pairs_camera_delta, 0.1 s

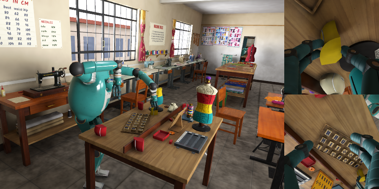R -189 11 1464, -4 96 27, -42 -26 87, 69, tips 0 -44 146, 12 43 147, -12 43 147. L 115 134 1904, 5 90 44, -44 -37 81, 32, tips 0 25 145, 12 -22 145, -12 -27 147. Base. Camera 1492, 5 -96 -27

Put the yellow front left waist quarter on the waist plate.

R: position x=+0 y=+0 z=+0 grip=+1 thumb thumb_x=+0 thumb_y=+0 thumb_z=+0 index index_x=+0 index_y=+0 index_z=+0 middle middle_x=+0 middle_y=+0 middle_z=+0 | L: position x=+0 y=+0 z=+0 grip=-16 thumb thumb_x=+0 thumb_y=-15 thumb_z=-4 index index_x=+0 index_y=+9 index_z=-2 middle middle_x=+0 middle_y=+16 middle_z=-4 | base forward=+0 left=+0 turn_left=+0.0
